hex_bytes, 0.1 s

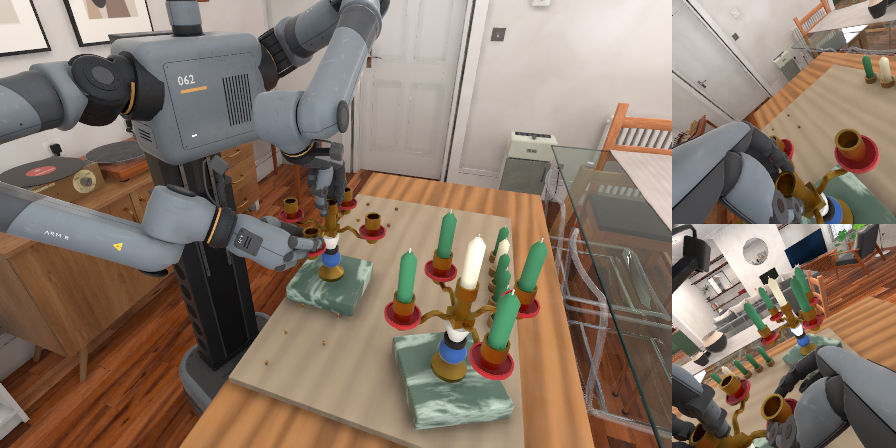R -55 361 531, 56 46 68, 70 17 -69, 14, tips 16 25 123, 25 67 125, 6 45 63, -14 43 56. L -18 340 622, 1 100 0, -45 0 -90, 24, tips 19 -25 124, 25 -68 125, 6 -62 125, -14 -42 56. Base. Camera 567, -1 53 85, 100 1 0

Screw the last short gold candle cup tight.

800800800800800800D2C800800800800800800800800800800800800800800800800800800B997FE8178018008008008007E6803800800800800800800
